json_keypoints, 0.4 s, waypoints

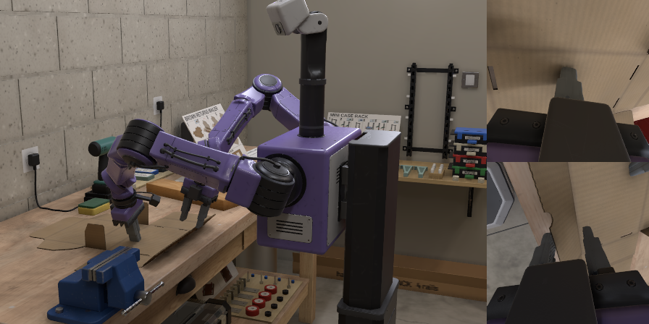R 406 -41 948, 30 1 -95, 95 3 30, 42. L 558 22 895, 3 -35 -94, 2 -94 35, 0. Base. Camera -398 1443 1487, 39 -90 -22, -92 -40 0
{"right": {"points": [369.4, -41.3, 1062.2, 376.2, -41.3, 938.5, 435.0, -39.8, 957.1]}, "left": {"points": [554.3, 64.2, 1007.7, 558.4, 12.7, 898.9, 557.9, 31.4, 891.9]}, "base": [0.0, 0.0, 0.000]}

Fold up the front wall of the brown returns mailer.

{"right": {"points": [399.4, -55.2, 1070.3, 427.3, -49.4, 950.0, 480.7, -49.1, 977.4]}, "left": {"points": [557.4, 63.5, 996.0, 558.7, 12.7, 886.8, 558.2, 31.4, 879.9]}, "base": [0.1, 0.0, 0.000]}
